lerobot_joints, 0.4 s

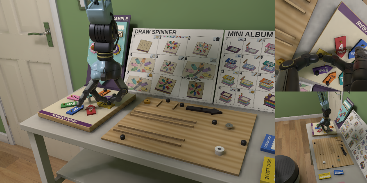R joints 19 74 10 93 -22 17 -103, 687 -104 48, -2 6 -100, -32 95 7, 9, tips 0 -19 158, 30 111 168, 0 14 160, -30 111 168. Torso joints 816. Camera -135 -589 495, 84 36 -40, 36 -93 -8
{"j1.pos": 18.8, "j2.pos": 73.7, "j3.pos": 10.0, "j4.pos": 93.0, "j5.pos": -22.4, "j6.pos": 16.7, "j7.pos": -102.8, "grip.pos": 6, "thumb_x.pos": 0.0, "thumb_y.pos": -18.6, "thumb_z.pos": 157.8, "index_x.pos": 30.3, "index_y.pos": 110.8, "index_z.pos": 168.2, "middle_x.pos": 0.0, "middle_y.pos": 13.8, "middle_z.pos": 160.3, "ring_x.pos": -30.3, "ring_y.pos": 111.5, "ring_z.pos": 167.7, "t1.pos": 816.4}

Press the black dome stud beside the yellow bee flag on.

{"j1.pos": 15.6, "j2.pos": 72.6, "j3.pos": 9.3, "j4.pos": 95.8, "j5.pos": -21.8, "j6.pos": 14.6, "j7.pos": -100.0, "grip.pos": 13, "thumb_x.pos": 0.0, "thumb_y.pos": -22.6, "thumb_z.pos": 157.8, "index_x.pos": 30.3, "index_y.pos": 121.6, "index_z.pos": 160.1, "middle_x.pos": 0.0, "middle_y.pos": 19.7, "middle_z.pos": 160.3, "ring_x.pos": -30.3, "ring_y.pos": 119.6, "ring_z.pos": 161.8, "t1.pos": 816.4}
